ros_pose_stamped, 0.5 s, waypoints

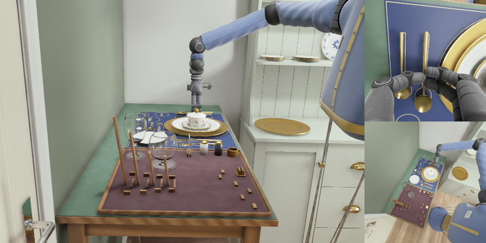R 679 -676 33, -3 5 -100, -18 98 6, 0, tips 0 -12 159, 15 8 160, -15 8 160. Base. Camera 474 1110 510, 15 -95 -28, -99 -16 3
pose: {position: {x: 0.6785, y: -0.6758, z: 0.0332}, orientation: {x: 0.089, y: -0.996, z: -0.028, w: 0.011}}
gripper: {position: 0.0000}
thumb: {thumb_x: 0.0000, thumb_y: -0.0116, thumb_z: 0.1588}
index: {index_x: 0.0152, index_y: 0.0082, index_z: 0.1601}
middle: {middle_x: -0.0152, middle_y: 0.0078, middle_z: 0.1601}
base: {forward: 0.0000, left: 0.0000, turn_left: 0.000}

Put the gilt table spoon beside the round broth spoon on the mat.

pose: {position: {x: 0.6769, y: -0.6746, z: 0.0156}, orientation: {x: 0.088, y: -0.996, z: -0.025, w: 0.007}}
thumb: {thumb_x: 0.0000, thumb_y: 0.0003, thumb_z: 0.1508}
index: {index_x: 0.0152, index_y: -0.0009, index_z: 0.1550}
middle: {middle_x: -0.0152, middle_y: -0.0012, middle_z: 0.1541}
base: {forward: 0.0001, left: 0.0000, turn_left: 0.000}
